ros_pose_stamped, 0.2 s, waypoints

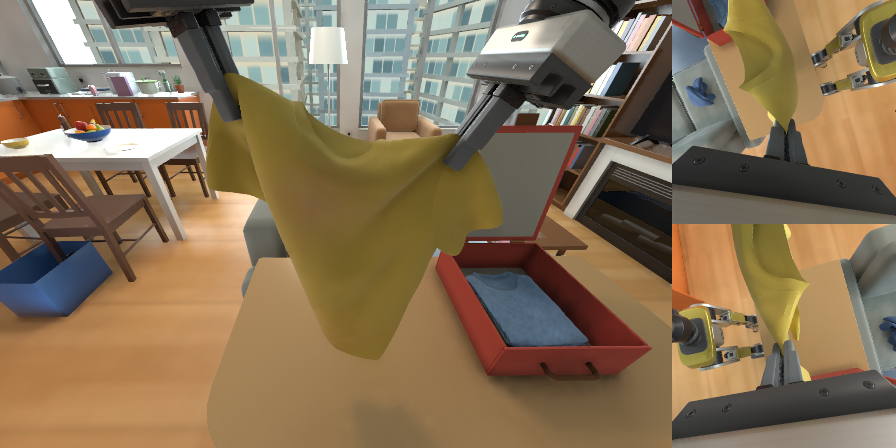R 396 -133 452, 0 45 -89, 100 0 -1, 3. L 399 105 502, 0 -25 -97, -84 53 -14, 3. Base. Head 0 34. Camera 129 0 542, 83 0 -56, 0 -100 0
right_pose: {position: {x: 0.3960, y: -0.1334, z: 0.4521}, orientation: {x: -0.689, y: -0.686, z: -0.163, w: 0.166}}
right_gripper: {position: 0.0029}
left_pose: {position: {x: 0.3988, y: 0.1048, z: 0.5019}, orientation: {x: 0.473, y: -0.872, z: 0.113, w: 0.059}}
left_gripper: {position: 0.0026}
base: {forward: 0.0000, left: 0.0000, turn_left: 0.000}
head: {pan: 0.001, tilt: 0.599}

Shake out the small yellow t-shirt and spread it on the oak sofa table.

right_pose: {position: {x: 0.3960, y: -0.1384, z: 0.4621}, orientation: {x: -0.695, y: -0.691, z: -0.139, w: 0.142}}
right_gripper: {position: 0.0059}
left_pose: {position: {x: 0.3988, y: 0.1068, z: 0.4999}, orientation: {x: 0.538, y: -0.833, z: 0.107, w: 0.070}}
left_gripper: {position: 0.0000}
base: {forward: -0.0007, left: 0.0000, turn_left: 0.000}
head: {pan: 0.001, tilt: 0.615}
